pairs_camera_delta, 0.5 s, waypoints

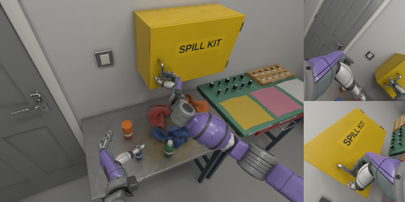R 40 -111 718, -73 -49 47, 68 -50 53, 34, tips 15 22 124, 21 71 125, 4 71 125, -12 71 122. L -84 126 515, 36 -43 82, 92 28 -26, 96, tips 15 12 123, 21 -106 124, 4 -106 125, -13 -107 122. Base. Camera 824, 2 -71 -70

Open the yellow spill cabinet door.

R: position x=+0 y=+0 z=+0 grip=-17 thumb thumb_x=+0 thumb_y=+8 thumb_z=+0 index index_x=+0 index_y=-10 index_z=+0 middle middle_x=+0 middle_y=-10 middle_z=+0 ring ring_x=+0 ring_y=-10 ring_z=+0 | base forward=+0 left=+0 turn_left=+0.0
